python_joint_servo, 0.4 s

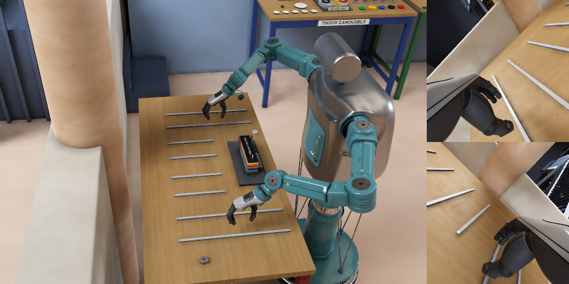R joints 91 70 -95 116 51 -58 59, 509 -320 85, 0 0 -100, 100 -1 0, 51, tips 15 13 125, 21 80 126, 4 79 125. L joints 96 73 -101 114 55 -53 54, 511 348 85, 0 0 -100, -100 1 0, 51, tips 15 -13 125, 21 -79 125, 4 -80 126. Torso joints 298. Base. Camera 819 1476 1333, -13 -78 -61, -99 15 2
right.servo_j([1.589, 1.225, -1.665, 2.030, 0.894, -1.009, 1.029])
right.gripper.move(0.051)
right.move_thumb(0.015, 0.013, 0.125)
right.move_index(0.021, 0.080, 0.126)
right.move_middle(0.004, 0.079, 0.125)
left.servo_j([1.679, 1.277, -1.767, 1.984, 0.954, -0.923, 0.935])
left.gripper.move(0.051)
left.move_thumb(0.015, -0.013, 0.125)
left.move_index(0.021, -0.079, 0.125)
left.move_middle(0.004, -0.080, 0.126)
torso.move(0.298)
base.move(0.000, 0.000, 0.000)

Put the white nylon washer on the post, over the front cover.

right.gripper.move(0.071)
right.move_thumb(0.016, -0.013, 0.123)
right.move_index(0.016, 0.106, 0.124)
right.move_middle(0.006, 0.044, 0.075)
left.move_middle(0.004, -0.079, 0.126)
